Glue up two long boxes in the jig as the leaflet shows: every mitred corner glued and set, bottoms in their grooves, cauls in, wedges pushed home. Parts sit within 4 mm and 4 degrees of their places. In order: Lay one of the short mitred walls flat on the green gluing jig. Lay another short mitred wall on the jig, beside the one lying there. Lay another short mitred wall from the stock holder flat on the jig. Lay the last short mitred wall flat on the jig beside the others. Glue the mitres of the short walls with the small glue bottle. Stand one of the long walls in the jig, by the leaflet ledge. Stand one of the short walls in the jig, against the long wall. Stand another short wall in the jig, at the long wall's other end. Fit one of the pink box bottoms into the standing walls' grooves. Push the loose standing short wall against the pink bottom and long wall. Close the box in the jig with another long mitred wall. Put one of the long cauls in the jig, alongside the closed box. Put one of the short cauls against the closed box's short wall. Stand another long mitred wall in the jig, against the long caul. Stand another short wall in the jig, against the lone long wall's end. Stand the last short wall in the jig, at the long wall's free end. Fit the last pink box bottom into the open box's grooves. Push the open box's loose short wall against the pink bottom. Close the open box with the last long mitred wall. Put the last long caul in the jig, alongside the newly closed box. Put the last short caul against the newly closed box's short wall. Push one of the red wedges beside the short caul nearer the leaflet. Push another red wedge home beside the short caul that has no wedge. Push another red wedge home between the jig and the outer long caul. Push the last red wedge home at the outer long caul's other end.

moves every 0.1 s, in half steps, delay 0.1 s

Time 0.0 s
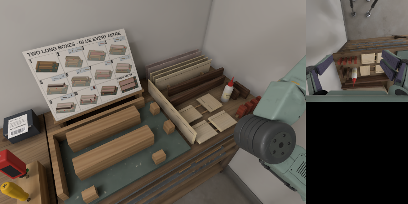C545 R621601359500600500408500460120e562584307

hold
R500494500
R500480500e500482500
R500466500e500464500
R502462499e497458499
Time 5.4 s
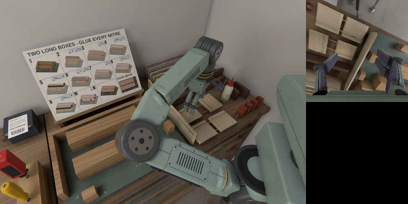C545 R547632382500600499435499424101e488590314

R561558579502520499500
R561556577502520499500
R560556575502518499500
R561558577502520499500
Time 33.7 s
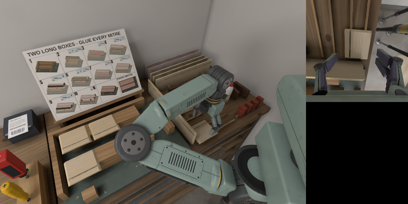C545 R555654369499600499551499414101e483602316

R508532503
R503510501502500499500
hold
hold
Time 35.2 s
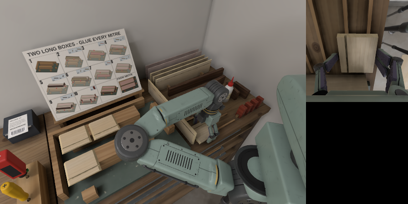C545 R556666369500600500550500413101e482608318

hold
hold
hold
hold
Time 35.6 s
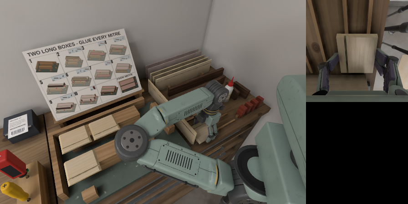C545 R556666369500600500550500413091e482608318

hold
hold
hold
hold
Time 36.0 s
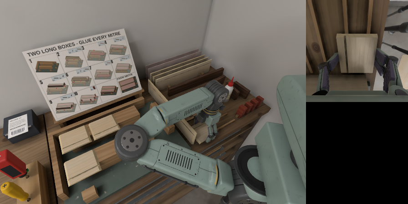C545 R556666369500600500550500413091e482608318

hold
R500470500
R497440499
R495412498500496500500
R490398497500492500500
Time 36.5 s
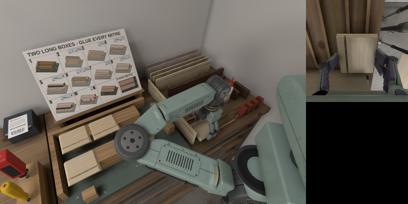C545 R555653369500600501551501414091e483603316

R483394494500482500500
R467400487498468501500
R444436479497446499500
R422470473499426498500
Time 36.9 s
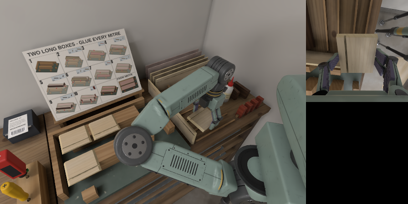C545 R549637367500600500568500427091e484595306

R411496466500416500500e500498390
R413504466498418501500e506498396
R414506467498418501500
R410506469498416501500
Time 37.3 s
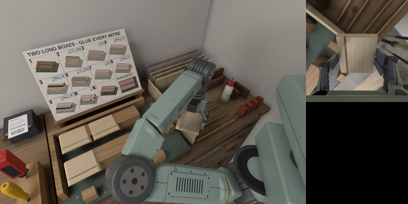C545 R531637360501600500598499478091e485594284

R414506467499418503500
R414506467499418503500
R411506466501416502500
R412506468501418502500e528496440
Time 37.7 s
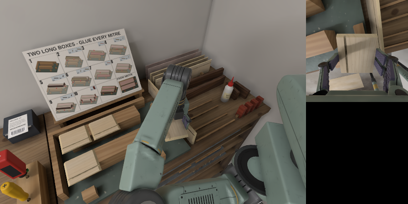C545 R513638353500600500593500537091e492592267

R412508468501418502500e512518454
R415508469500418500500e510518461
R415508469500418500500
R414506467498418501500e522490470
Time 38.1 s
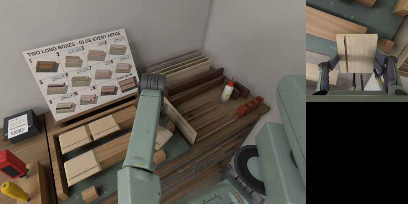C545 R494640347501600501556499583091e495594257

R414506467499418503500e508512477
R414508467499420503500e503514481
R412510468498418501500
R415510469500418500500
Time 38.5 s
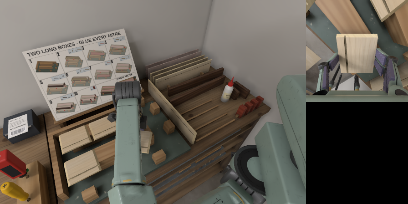C545 R474641339501600500493500600091e497595253

R415514469501418502500e501510491
R417518470501424502500e491524495
R447520480499450503500e491520499
R480516493
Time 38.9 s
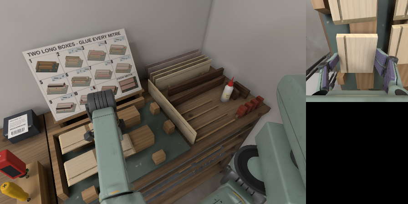C545 R461645334501600500451500587091e497597252

R501510502
R501506502500502500500
hold
R501504502
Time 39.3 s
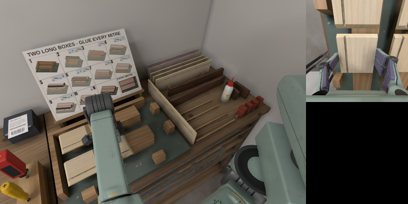C545 R461646334500600501451499587091e497598252

hold
hold
R501504502499500498510
hold
hold
